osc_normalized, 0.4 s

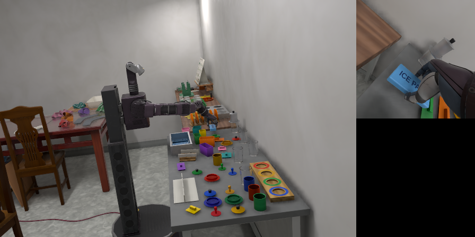R 594 152 54, 0 0 -100, 99 -17 0, 27, tips 13 11 105, 12 64 105, 5 37 56, -8 34 51, -17 33 45. Base. Camera 106 -2100 752, 10 96 -25, 98 -13 -11

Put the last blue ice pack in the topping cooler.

[-0.318, -0.324, 0.266, 0.007, 0.004, 0.475, 0.72, 0.000, 0.000, 0.000, 0.000, 0.000, 0.000, 0.000, 0.000, -0.010, -0.006, -0.001, -0.011, -0.002, 0.006, -0.007, 0.000, 0.000, 0.000]
